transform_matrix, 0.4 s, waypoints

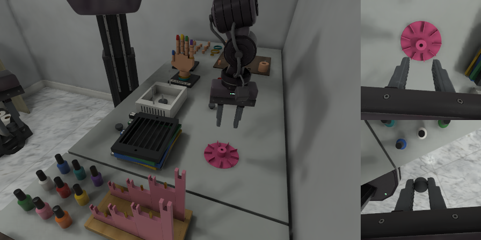R 532 -256 182, 0 0 -100, 56 -83 0, 21. L 607 288 138, 0 0 -100, -40 -92 0, 36. Base. Camera 1009 47 495, -76 20 -61, 25 97 0
right matrix: 0.827 0.562 -0.001 0.532 0.562 -0.827 0.002 -0.256 0.001 -0.003 -1.000 0.182; gripper: 0.021
left matrix: 0.916 -0.401 -0.003 0.607 -0.401 -0.916 0.001 0.288 -0.003 0.000 -1.000 0.138; gripper: 0.036
base: 0.000 0.000 0.000

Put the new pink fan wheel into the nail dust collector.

right matrix: 0.828 0.561 0.000 0.532 0.561 -0.828 0.003 -0.256 0.002 -0.002 -1.000 0.182; gripper: 0.000
left matrix: 0.916 -0.401 0.000 0.606 -0.401 -0.916 0.002 0.288 -0.001 -0.002 -1.000 0.025
